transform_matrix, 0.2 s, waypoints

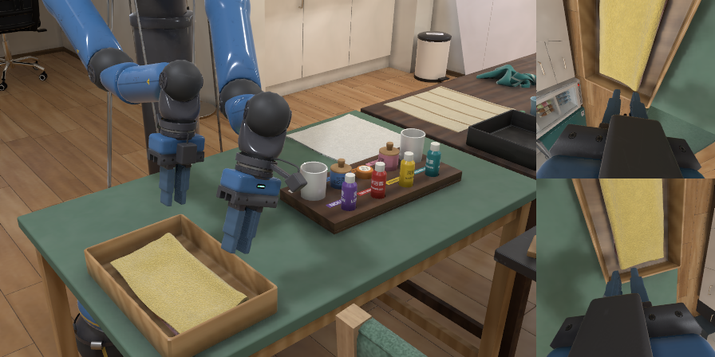R 574 201 889, 21 -9 -97, 69 -69 21, 20. L 719 348 888, 37 -19 -91, -65 64 -41, 20. Base. Camera 1574 512 1458, -88 -11 -46, -12 99 -1
right matrix: 0.693 0.691 0.206 0.574 0.716 -0.692 -0.089 0.201 0.081 0.209 -0.975 0.889; gripper: 0.020
left matrix: -0.664 -0.648 0.373 0.719 -0.739 0.645 -0.195 0.348 -0.114 -0.405 -0.907 0.888; gripper: 0.020
base: 0.000 0.000 0.000

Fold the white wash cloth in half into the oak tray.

right matrix: 0.693 0.690 0.206 0.575 0.716 -0.693 -0.088 0.201 0.081 0.209 -0.975 0.911
left matrix: -0.664 -0.649 0.372 0.719 -0.739 0.645 -0.194 0.348 -0.114 -0.404 -0.908 0.908
